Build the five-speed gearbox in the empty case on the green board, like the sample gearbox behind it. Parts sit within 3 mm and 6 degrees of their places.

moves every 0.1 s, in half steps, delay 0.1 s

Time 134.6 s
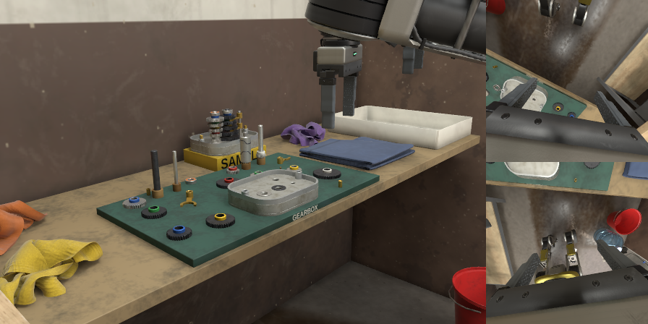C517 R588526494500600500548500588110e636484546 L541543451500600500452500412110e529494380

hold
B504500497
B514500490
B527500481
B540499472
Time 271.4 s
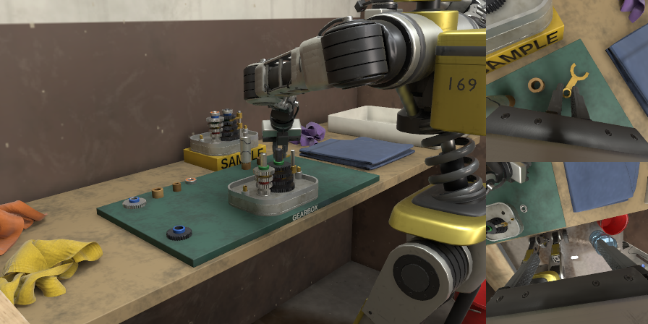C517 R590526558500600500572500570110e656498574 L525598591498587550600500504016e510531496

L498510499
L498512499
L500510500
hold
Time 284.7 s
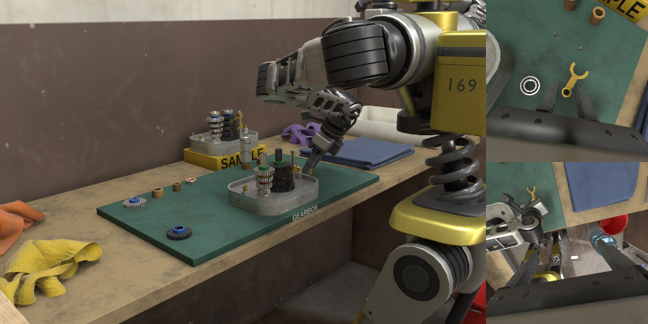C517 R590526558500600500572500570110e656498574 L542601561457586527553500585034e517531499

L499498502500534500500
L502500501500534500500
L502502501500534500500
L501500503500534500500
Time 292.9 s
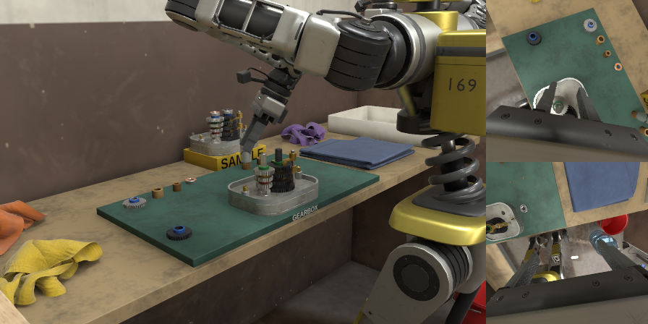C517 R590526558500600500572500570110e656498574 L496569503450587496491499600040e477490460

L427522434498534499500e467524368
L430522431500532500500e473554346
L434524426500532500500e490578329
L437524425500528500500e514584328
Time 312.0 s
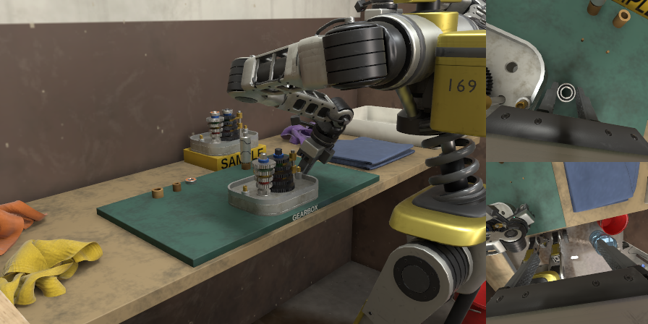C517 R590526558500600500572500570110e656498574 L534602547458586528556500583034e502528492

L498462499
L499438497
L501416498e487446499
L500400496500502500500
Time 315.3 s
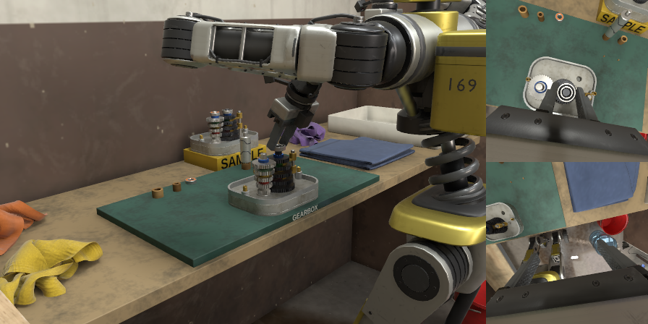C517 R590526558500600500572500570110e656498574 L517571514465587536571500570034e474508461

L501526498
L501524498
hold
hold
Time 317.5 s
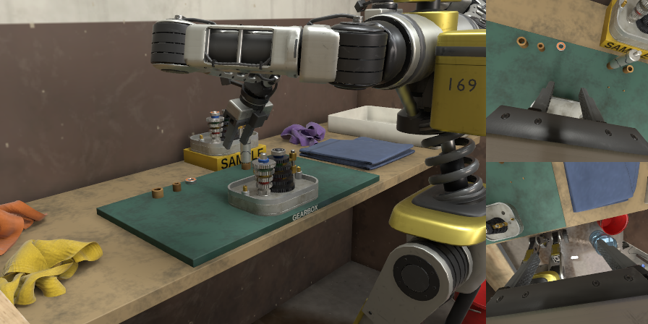C517 R590526558500600500572500570110e656498574 L490574531465587536571500570048e471509453

L411540554
L414542553
L416544552
L432544543e513524533
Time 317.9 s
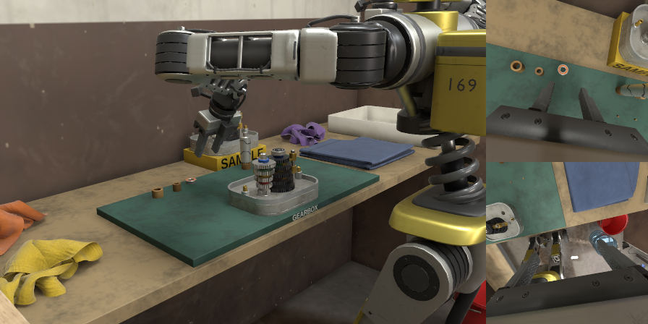C517 R590526558500600500572500570110e656498574 L470582543465587536571500570048e472514456

L452540531
L476530519
L493518508
hold
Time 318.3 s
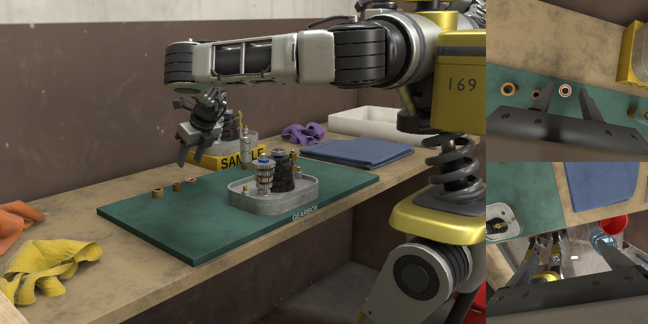C517 R590526558500600500572500570110e656498574 L459590549465587536571500570048e474519462

hold
hold
L499516502
L499532502
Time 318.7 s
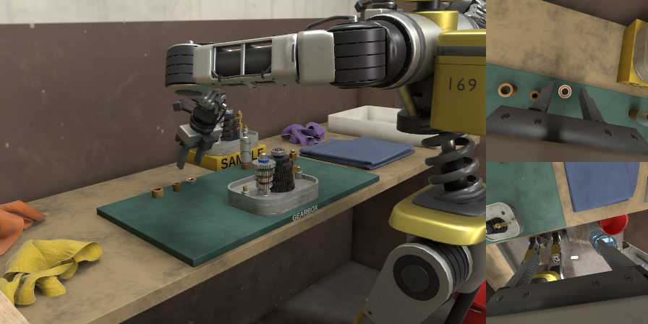C517 R590526558500600500572500570110e656498574 L459591550465586536571500570048e474520462

L501546503
L499546502
L500536500
L500522500
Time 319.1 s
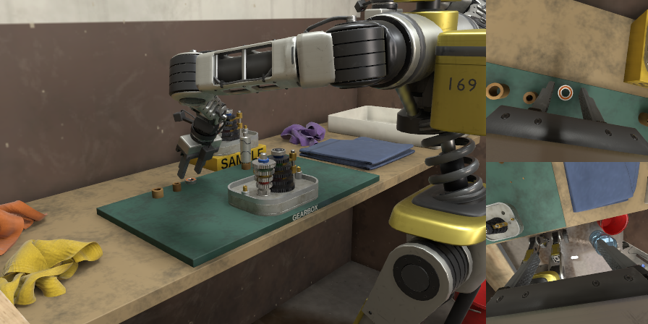C517 R590526558500600500572500570110e656498574 L459599550465586536571500570048e476524464

hold
hold
hold
L500500500498500499460
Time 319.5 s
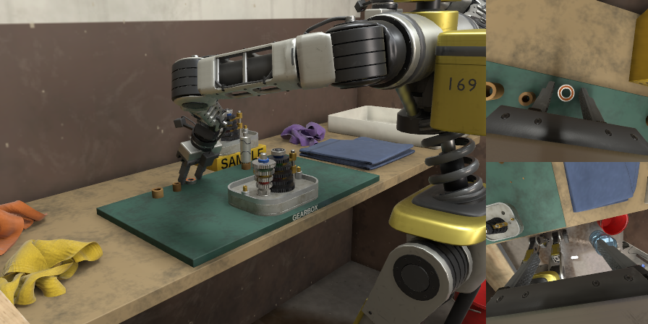C517 R590526558500600500572500570110e656498574 L459602550465586536571500570048e476526464

L500500500498500499460
L500500500500500500467
hold
L501492498
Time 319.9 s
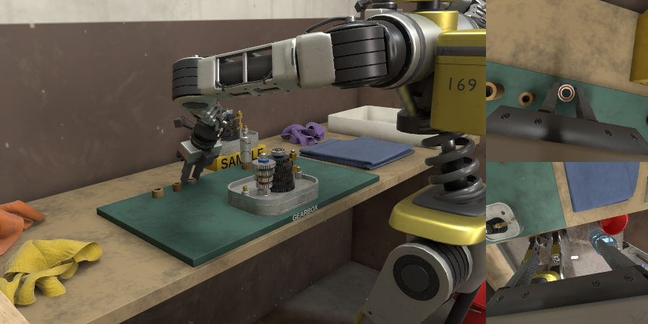C517 R590526558500600500572500570110e656498574 L459602550465587536571500570030e477526464

L501476498
L507456494
L522442483500496500500
L536436467500490500500e484456475
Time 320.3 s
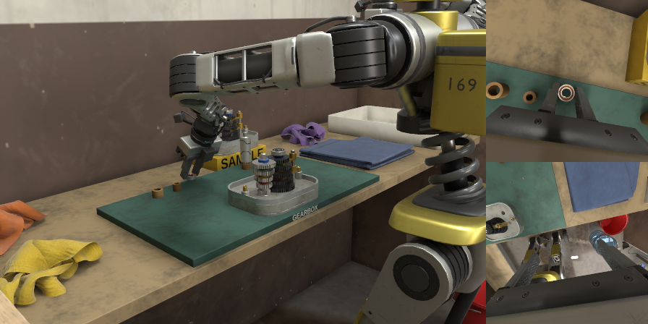C517 R590526558500600500572500570110e656498574 L460597549465587536571500570030e475523463

L549438455500484500500
L557444445498478499500
L563452441498474499500
L564456439500470500500
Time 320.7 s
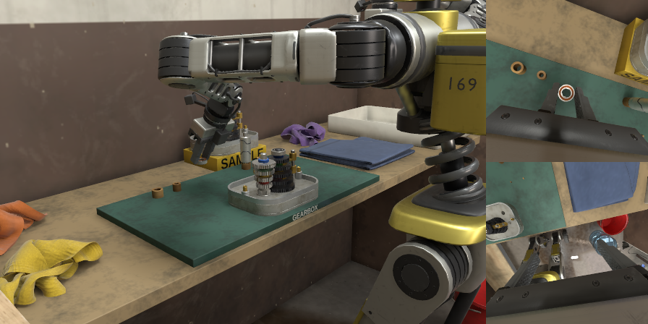C517 R590526558500600500572500570110e656498574 L469584541461587532564500577030e472515457

L565460437500468500500e500476496
L567462436498466499500e501476503
L570466435498466499500e506482513
L570466435498468499500e507484515
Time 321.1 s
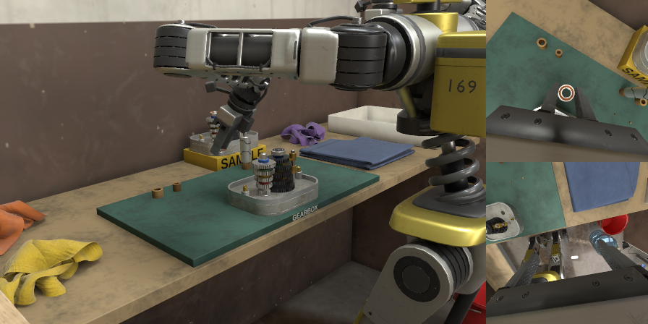C517 R590526558500600500572500570110e656498574 L483575527455587523545500589030e472510455

L570468435498472499500
L570472435498476499500
L569476436500482500500e509486521
L559486445500488500500e514472525
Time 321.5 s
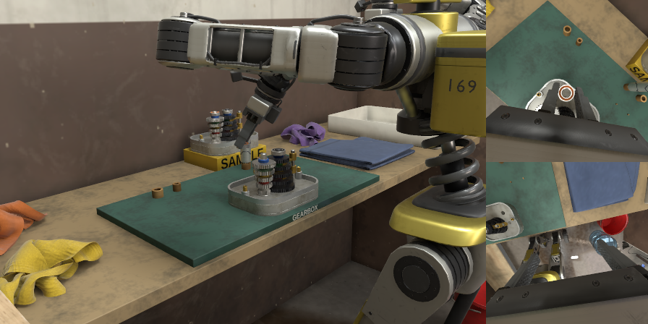C517 R590526558500600500572500570110e656498574 L498568514452587513526500597030e473507457

L543498459498492499500e513474522
L526508476
L512510490
hold
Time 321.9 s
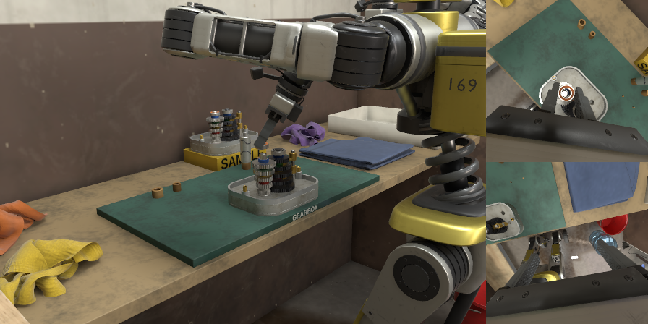C517 R590526558500600500572500570110e656498574 L507567505451587510520500598030e475503461

hold
hold
L501506498
L503512497
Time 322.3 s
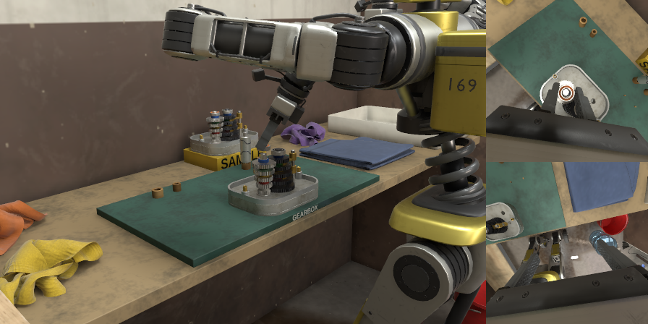C517 R590526558500600500572500570110e656498574 L508568504451587510520500598030e475504462

L503518497
L500520500
L497520501
L497522501
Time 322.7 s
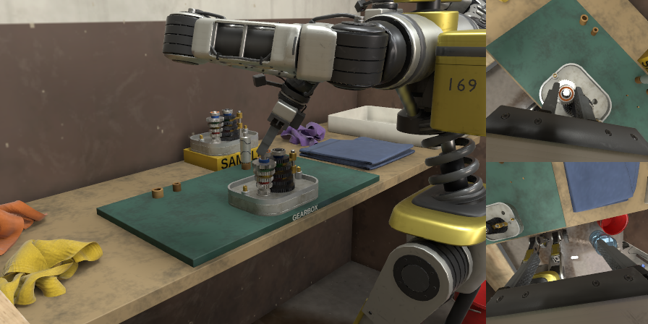C517 R590526558500600500572500570110e656498574 L508571504451586510520500598029e475506462

L499524502
L499528502
L500526500
L500524500
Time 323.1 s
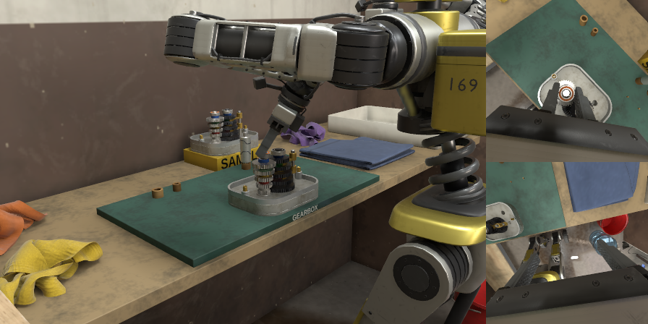C517 R591526558500600500572500570110e656498574 L507572505450586510519500598029e475507463

hold
hold
L500512500
L500504500500502496512
hold
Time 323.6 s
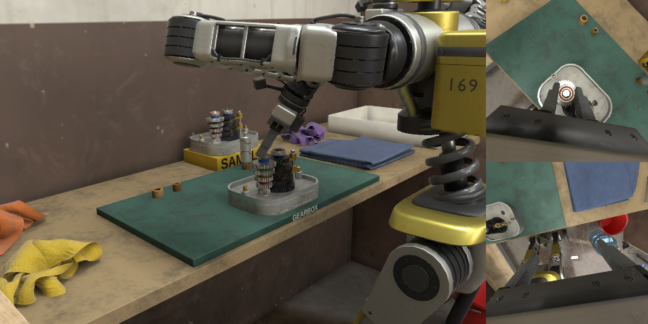C517 R591526558500600500572500570110e656498574 L507572505450586510519500598028e475507463

L500502500
hold
L500496500
L498490499
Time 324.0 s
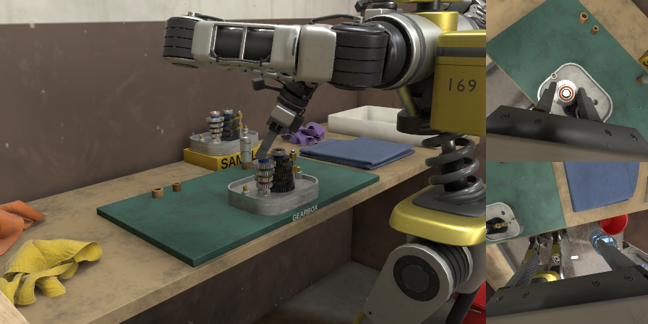C517 R590526558500600500572500570110e656498574 L507573505451587510520500598040e475507462

L498482499
L498480499
L499480502
L500488500
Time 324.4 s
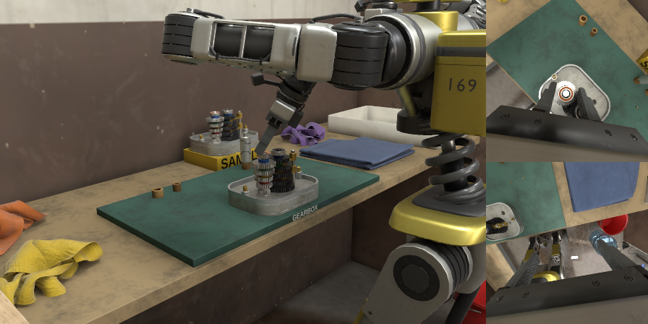C517 R590526558500600500572500570110e656498574 L507570504451587511520499598040e474505461

hold
hold
L499500502500500500479
hold
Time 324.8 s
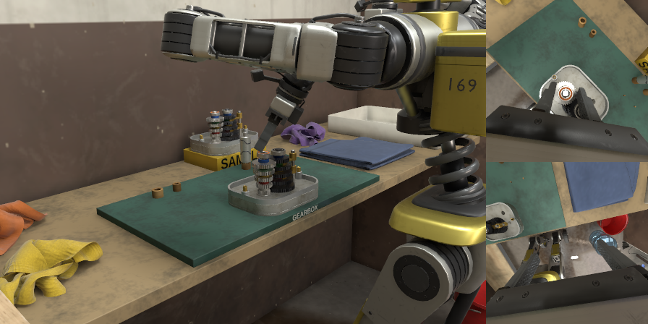C517 R590526558500600500572500570110e656498574 L507568504451587510520500598040e474505461

L500500500
hold
hold
L500508500
L500516500
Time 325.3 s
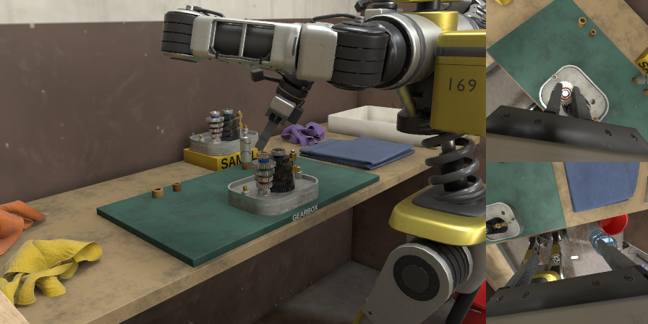C517 R590526558500600500572500570110e656498574 L507568505451587510520500598019e474505461

L498522499
L499522497
L499528497498500499500
L499536497
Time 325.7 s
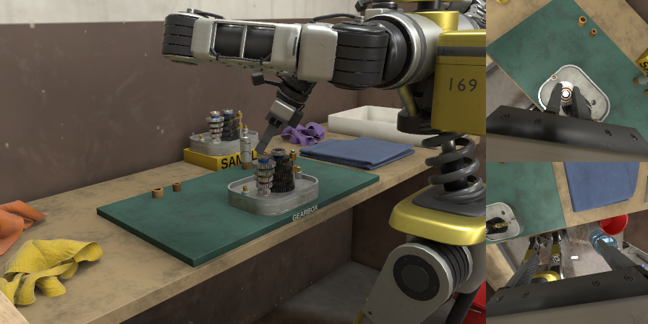C517 R591526558500600500572500570110e656498574 L507570505451586511520499598019e474506461

L499536497
L501528498497500497500
L501522498
L501516498
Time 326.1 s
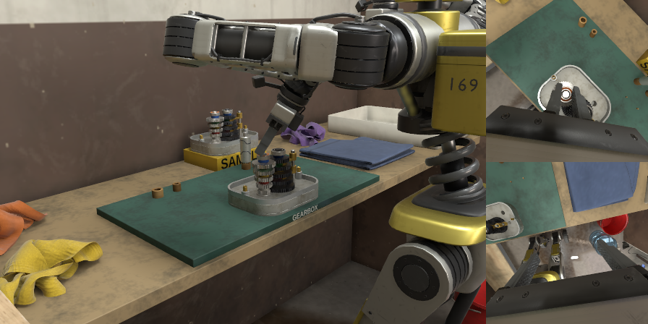C517 R591526558500600500572500570110e656498574 L507571505449585511520499598019e475507462

L501510498e501496498
L501504498
L501502498
hold
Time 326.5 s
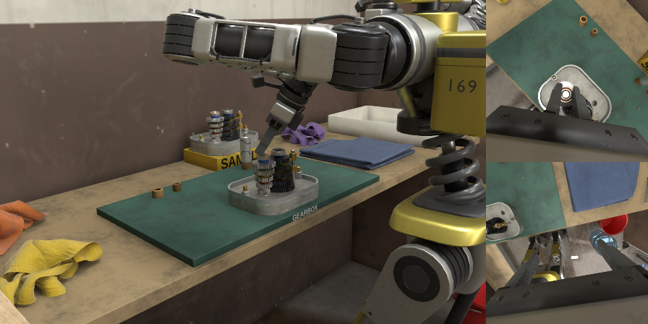C517 R590526558500600500572500570110e656498574 L507571505450586510520500598019e475506462

hold
hold
L501488503
L500472511500502500528
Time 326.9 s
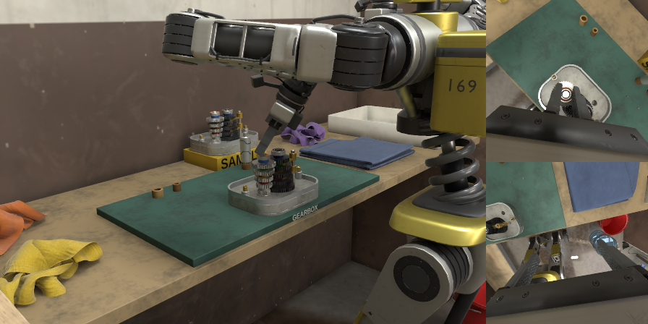C517 R590526558500600500572500570110e656498574 L507571504451587510520500598019e475506462

L496466539500504500500
L492472567500510500500
L487482589500520500500
L485488601500528500500
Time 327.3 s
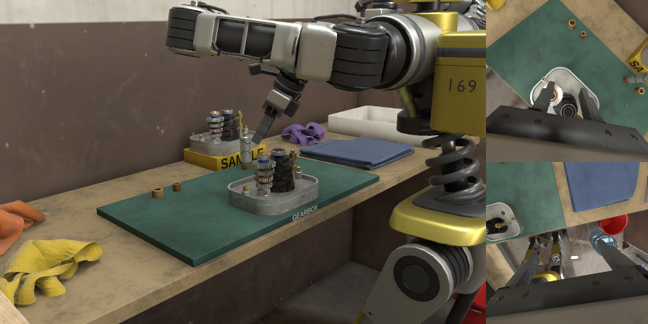C517 R590526558500600500572500570110e656498574 L506565515452587512525500597047e476503464

L487494602500532500500
L488498598500536500500
L489502592502538501500e510502519
L488502587503540499500e511500517
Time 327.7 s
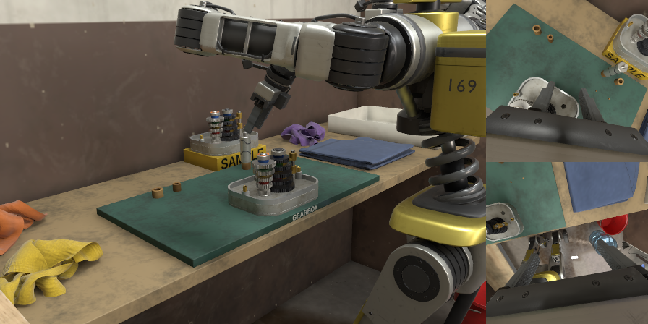C517 R590526558500600500572500570110e656498574 L503564536456587523547501588047e479503470

L489504586502540501500
L490504588502538501500
L490506595500538500500
L489508601500536500500
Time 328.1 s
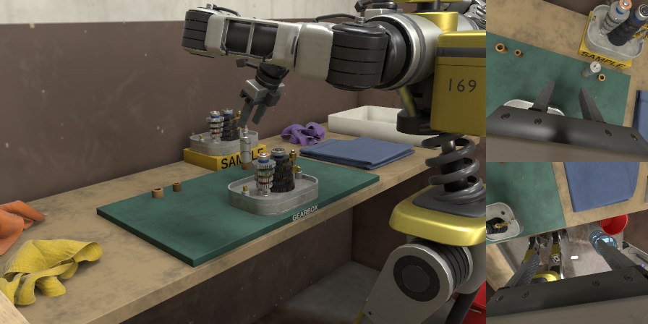C517 R590526558500600500572500570110e656498574 L501564554464587535570500572047e482504474

L489512601501532498500
L489516596503524499500
L491522576502516501500
L493524553
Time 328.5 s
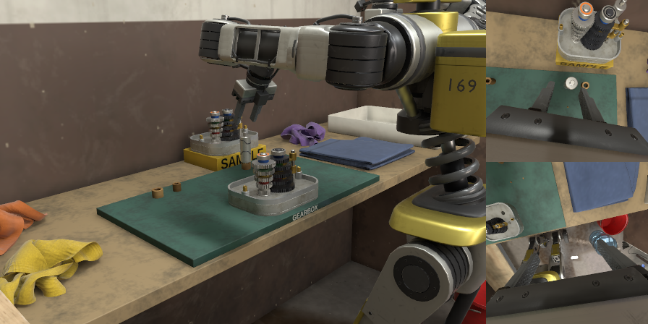C517 R590526558500600500572500570110e656498574 L498567575472587541583500556047e489509483

L496520526
hold
L500504500
L500502500
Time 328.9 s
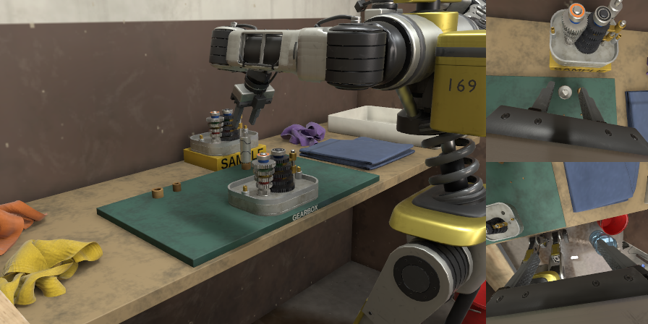C517 R590526558500600500572500570110e656498574 L498570580473587542584500554047e494512488

hold
hold
L502512501500502500500
L502526501
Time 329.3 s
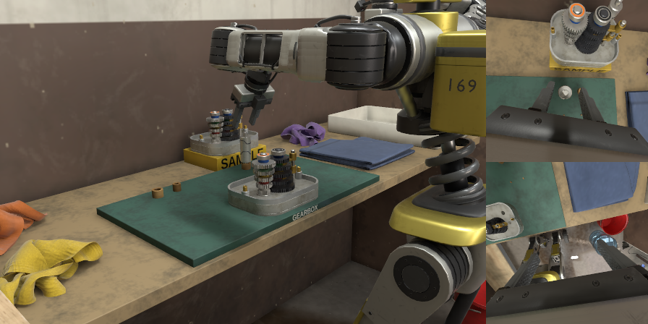C517 R590526558500600500572500570110e656498574 L498570580473587542584500554047e494512488

L502538501
L500540500
L501540498
L500536500
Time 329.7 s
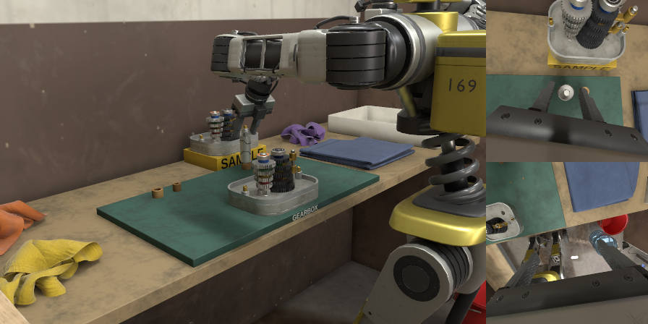C517 R590526558500600500572500570110e656498574 L498577580473587542584500554047e494516488

L500528500
L500516500
hold
L500502500
